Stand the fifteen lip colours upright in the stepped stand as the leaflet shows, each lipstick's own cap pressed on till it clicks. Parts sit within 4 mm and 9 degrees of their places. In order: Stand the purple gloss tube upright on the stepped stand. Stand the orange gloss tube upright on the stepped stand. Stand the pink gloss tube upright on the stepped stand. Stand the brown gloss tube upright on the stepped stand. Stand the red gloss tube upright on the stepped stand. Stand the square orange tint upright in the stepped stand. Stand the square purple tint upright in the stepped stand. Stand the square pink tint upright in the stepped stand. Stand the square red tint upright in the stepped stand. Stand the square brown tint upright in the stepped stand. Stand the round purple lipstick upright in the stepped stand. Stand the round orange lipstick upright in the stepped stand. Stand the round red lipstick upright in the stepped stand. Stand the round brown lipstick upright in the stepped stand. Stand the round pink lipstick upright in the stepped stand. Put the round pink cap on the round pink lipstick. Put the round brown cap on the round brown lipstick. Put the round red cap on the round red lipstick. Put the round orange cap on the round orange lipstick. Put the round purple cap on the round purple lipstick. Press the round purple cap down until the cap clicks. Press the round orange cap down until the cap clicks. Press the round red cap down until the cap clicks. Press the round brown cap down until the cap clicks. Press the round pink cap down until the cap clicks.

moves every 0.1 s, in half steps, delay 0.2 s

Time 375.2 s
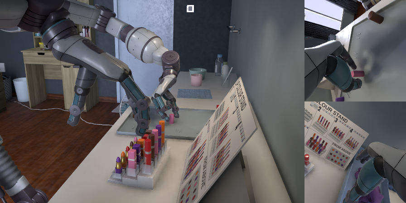C517 R478554387500600500598500478119t521486652i530630654m506630655e368497313 L519608544540582460571500571018t521469653i523415655m509446592e437513639

Lt500494500i500504500
hold
Lt500495500i501504500
Lt500495500i501504500
Lt500496500i501504500
Lt500496500i500504500
Lt500495500i500504500
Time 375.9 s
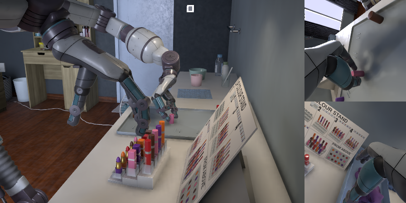C517 R478554387500600500598500478119t521486652i530630654m506630655e368497313 L519608544540582460571500571007t522461653i524421655m509446592e437513639

Lt500498499i500502499
Lt500491497i501508497m500500498
Lt501485495i502514495m500501496
Lt502483494i503516495
L500496500t502484495m500500496
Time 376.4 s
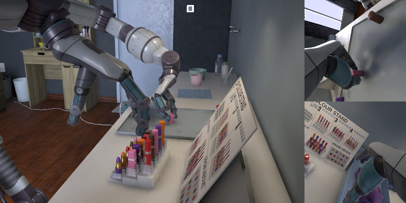C517 R478554387500600500598500478119t521486652i530630654m506630655e368497313 L519608544540582460571500571003t521458653i524423654m509446591e437513639

L499472498t502485495m500500496
L496442495m500500496
L487420477496500499500m500500496
L476418453493502498500
L460438422489502497500t502486496m500500496e499484502
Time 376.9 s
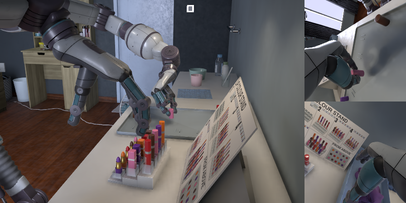C517 R478554387500600500598500478119t521486652i530630654m506630655e368497313 L518598542540582459571500571002t521457652i524423654m509446584e434510641

L449462400486502496500
L445476391486502496500
L442482390489502497500m500499498
L442482388489502497500
L443480386486502496500e531518478
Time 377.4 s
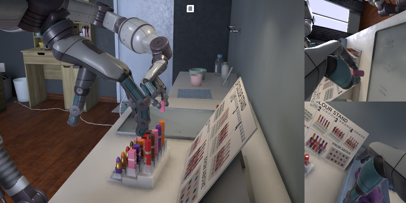C517 R478554387500600500598500478119t521486652i530630654m506630655e368496313 L506587517543576451572505570002t521457653i524423654m509446580e436510640

L443480386486502496500m500499499
L443480387486504496500
L442486388486504496500
L443492392484502494500e543532462
L455520418486502496500
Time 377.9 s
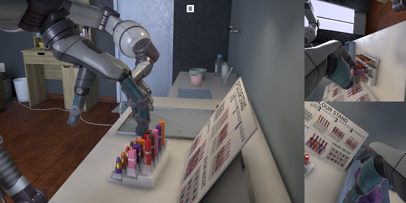C517 R478554387500600500598500478119t521486652i530630654m506630655e368496313 L492582488544569443573509567003t521457653i524423654m509445579e445516633

L472548448491502497500
L487556477
L495544491
L500524500
hold
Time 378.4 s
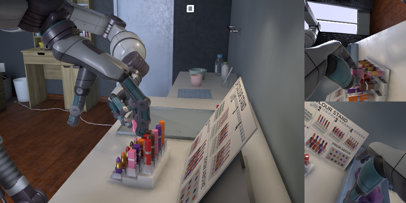C517 R478554387500600500598500478119t521486652i530630654m506630655e368496313 L485591475545564438574512566003t521457653i524423654m509445578e450525627

hold
hold
L502502499
L502506499499500498500
L502510499
L500512500
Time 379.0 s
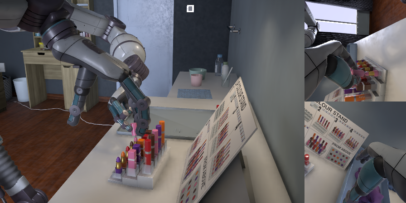C517 R478554387500600500598500478119t521486652i530630654m506630655e368496313 L485592475545564438574512566003t521457653i524423654m509445578e450526627

L500512500
L498512501
L499512502
L499510502
L501508502
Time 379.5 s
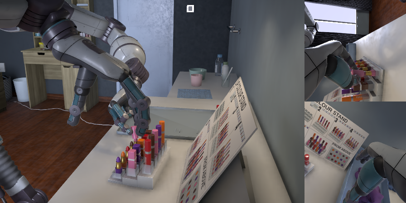C517 R478554387500600500598500478119t521486652i530630654m506630655e368496313 L485595475546563437574512566003t521457653i524423654m509445578e449528626

L502504499e506496498
L503502497
L503502495502500499500
L502504493504500501500t503486495
L504502493510500505500
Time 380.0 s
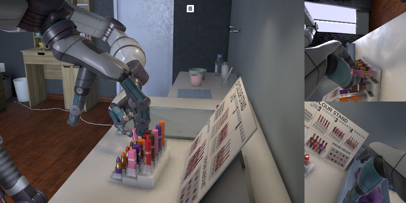C517 R478554387500600500598500478119t521486652i530630654m506630655e368497313 L485596475546563438574511566003t521457653i524423654m509445578e450528626

L504500493515500508500
L503500491520500513500
L502502491525500513500
L505504494524500512500
L503508495520500511500
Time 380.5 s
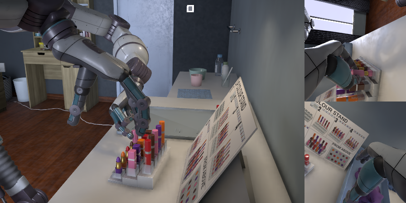C517 R478554387500600500598500478119t521486652i530630654m506630655e368497313 L486597473541573446574508567003t523457652i524423654m509445578e459523620

L501510498513500509500
L500510500507500504500
L501510502e507494494
hold
hold
